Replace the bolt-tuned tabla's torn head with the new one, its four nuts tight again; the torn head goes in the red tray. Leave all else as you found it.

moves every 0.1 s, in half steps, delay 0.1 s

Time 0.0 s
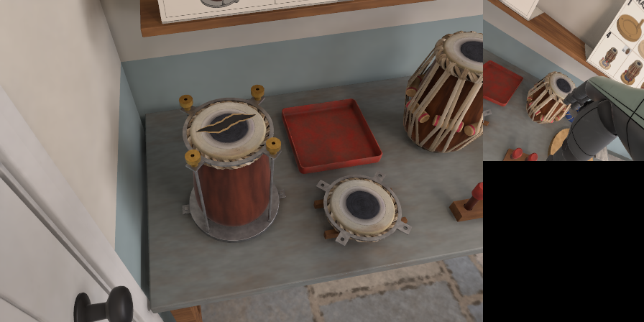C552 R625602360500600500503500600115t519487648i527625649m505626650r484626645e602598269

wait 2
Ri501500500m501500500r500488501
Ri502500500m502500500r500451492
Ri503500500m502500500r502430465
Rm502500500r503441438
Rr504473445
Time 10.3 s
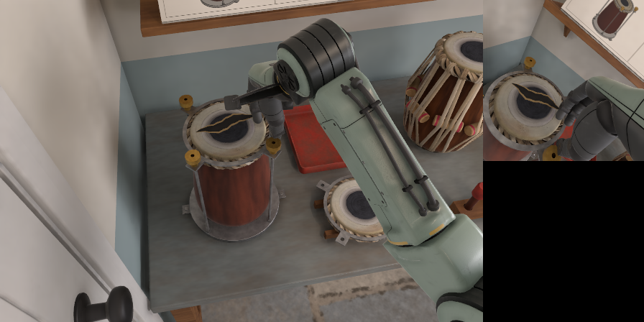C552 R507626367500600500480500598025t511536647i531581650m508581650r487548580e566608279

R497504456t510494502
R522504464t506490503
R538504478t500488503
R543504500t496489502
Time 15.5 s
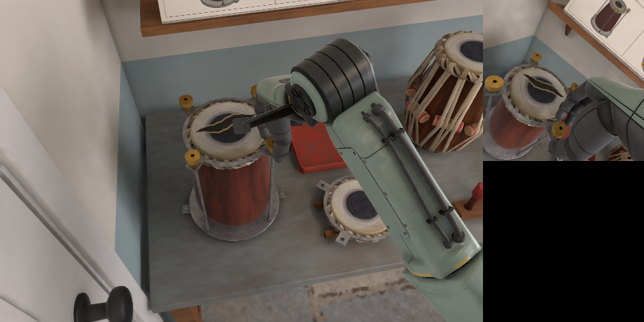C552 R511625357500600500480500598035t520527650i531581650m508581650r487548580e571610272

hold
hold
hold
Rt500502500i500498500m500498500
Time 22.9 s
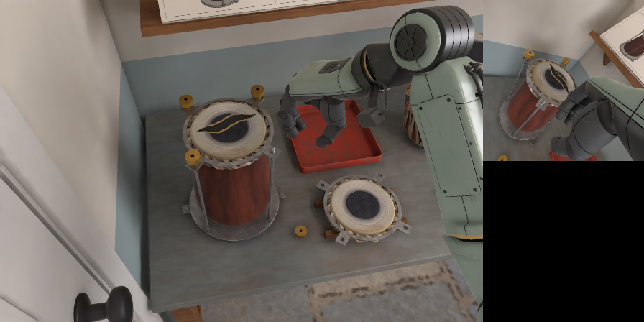C552 R524623362500600501419500559031t519531649i531581650m508581650r487548580e575610278

R395482550498456501500
R393492549500458500500
R393498546500462500500
R399500544499466503500
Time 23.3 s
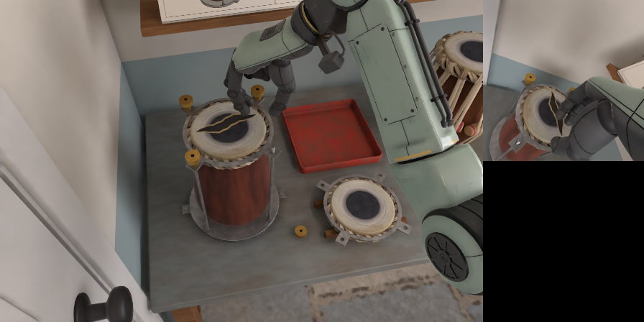C552 R502618373501600500404501527031t519531649i531581650m508581650r487548580e563601300

R406500540499468503500
R415500535501470502500
R420500533501472502500
R432510529501476502500
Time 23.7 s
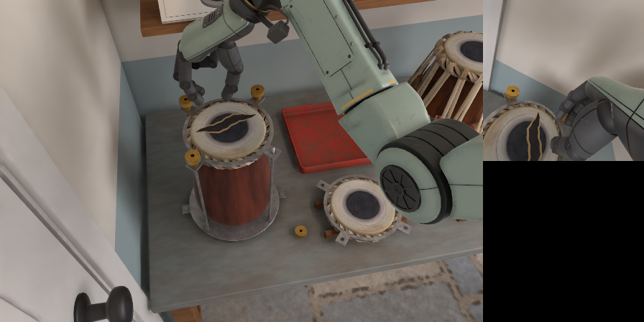C552 R482618381501600499400501502031t519531649i531581650m508581650r487548580e551589315

R450526521501484502500
R470538511501490502500
R488538504
R498528501
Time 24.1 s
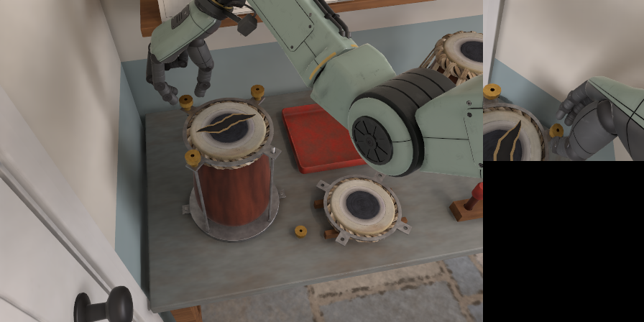C552 R470623386501600499401501487031t519531649i531581650m508581650r487548580e543579323

R500512500
hold
hold
R491504473505500502500
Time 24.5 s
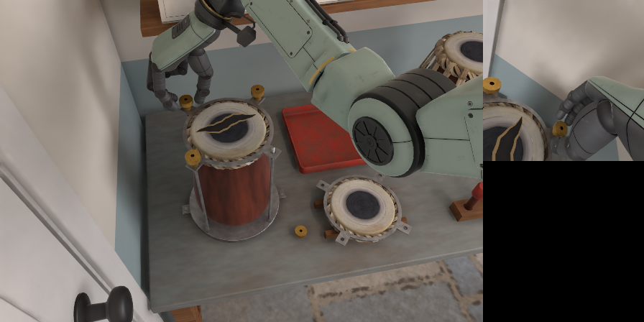C552 R470626386500600500401500487031t519531649i531581650m508581650r487548580e543579323

R478504453508500503500
R461504464510500502500
R452500486510500502500
R484500504507500501500
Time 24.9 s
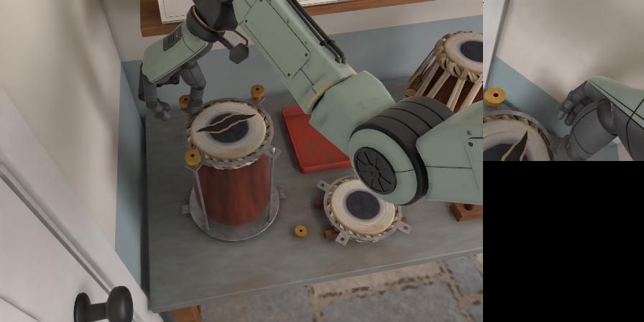C552 R465627380499600505401500487032t520531649i531581650m508581650r487548580e543584316

R524500515507500501500
R534500527505500502500
R527500538t496495501
R507500544t492492501
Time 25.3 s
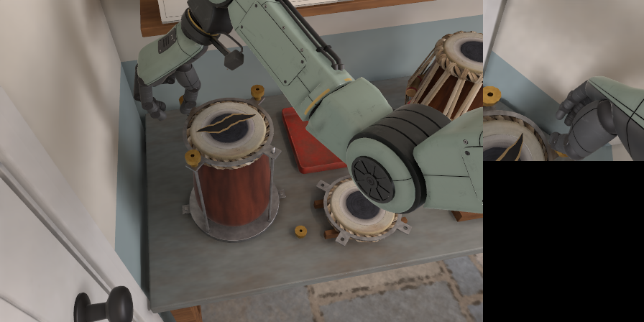C552 R465627382498599510401500487024t526538647i531581650m508581650r487548580e543585316

R488500547t486489502
R471502535t484495501
R458500511t484507499
R465500480t493507498
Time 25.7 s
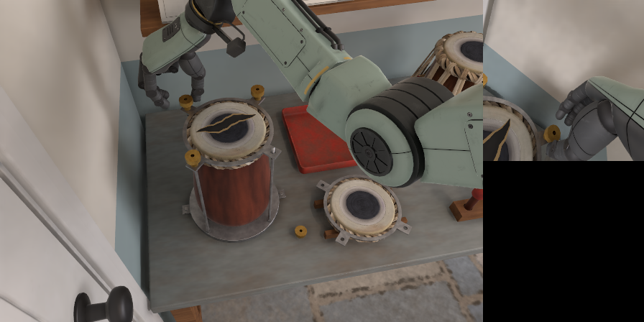C552 R464627389498599510401500488039t518523650i531581650m508581650r487548580e541579321

R481496463t497506499
R504496460t502505499
R524502467t506502500
R536506483t509497501
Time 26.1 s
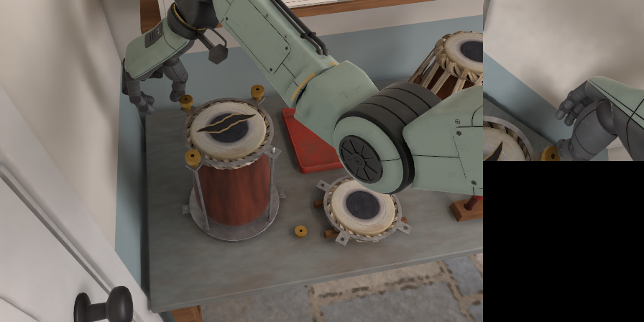C552 R459626383498599511401500487027t508535647i531581650m508581650r487548580e540581318

R542506498t510492503
R537506519t508486504
R528506537t505480505
R513508547t499476505
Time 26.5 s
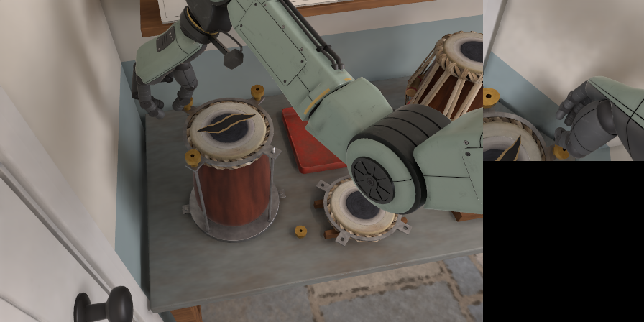C552 R464626381498599511401499486015t524547645i531581650m508581650r487548580e543585316

R495508547t490475505
R479510538t484476504
R467506524t476486501
R464500492t482504499
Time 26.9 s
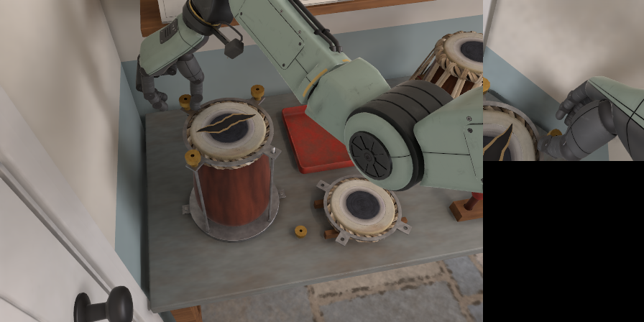C552 R464626388499600510401500488048t531515650i531581650m508581650r487548580e541580321

R477500465t491509499
R497496454t498512499
R514498457t507516500
R528502472t517517501
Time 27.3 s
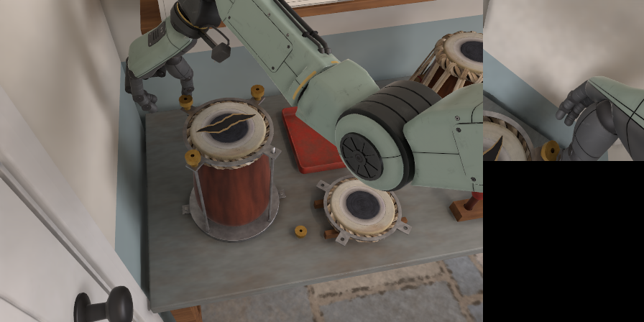C552 R460626385498599511401500487047t500516647i531581650m508581650r487548580e540581318

R535506484t522517502
R530504500t530514502
R520504512t532514501
R499502523t527516499
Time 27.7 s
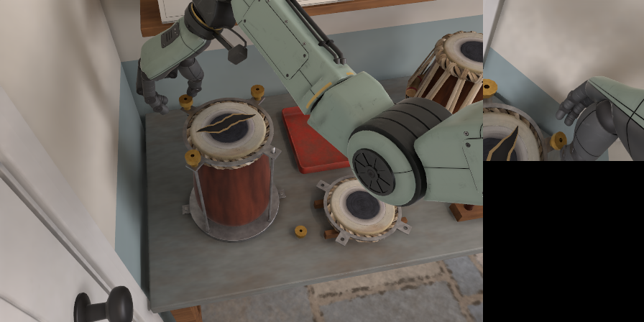C552 R466626384498599511401500486038t505525648i531581650m508581650r487548580e544584317

R479502529t517517497
R465502518
R455502501t503520496
R455502478t498525495
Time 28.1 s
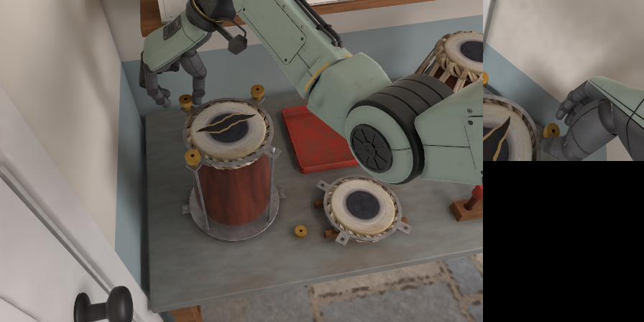C552 R466626389499599510401500487039t532523650i531581650m508581650r487548580e541579321

R464502460t500531494
R480502449t505533493
R504500446t515527494
R532498474497504499500t501500500
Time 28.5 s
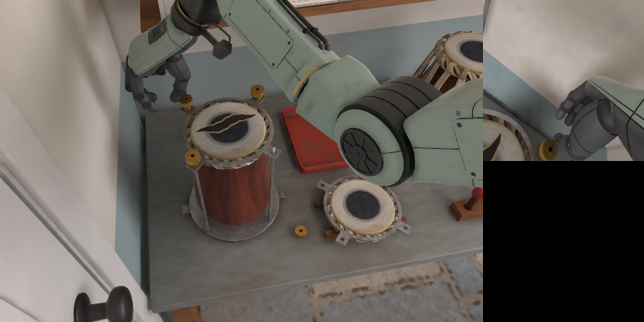C552 R459626384498599510401500486019t524544646i531581650m508581650r487548580e539581318

R543498505493502499500t494486504
R538502534488502499500t493483505
R525502548488502499500t495487503
R520502535492500497500t490487503
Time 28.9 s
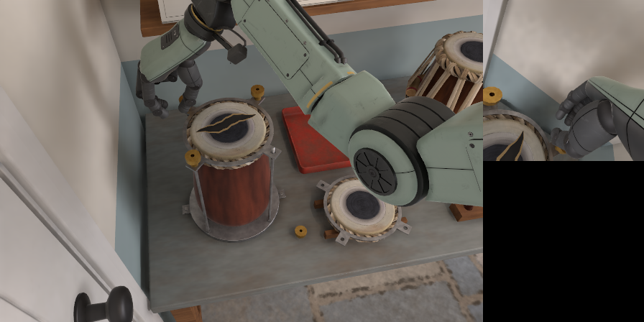C552 R466626382499600506401499487020t528542646i531581650m508581650r487548580e543583318

R515498512493500499500t488493501
Rt493498500
R503498496t500501500
R500498496499498498500
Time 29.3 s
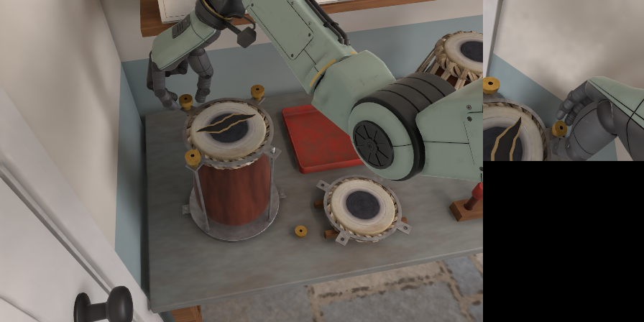C552 R470626387500600500401500488034t517529649i531581650m508581650r487548580e544580322

Rt503502500
R498500501500500500500
hold
R500500496
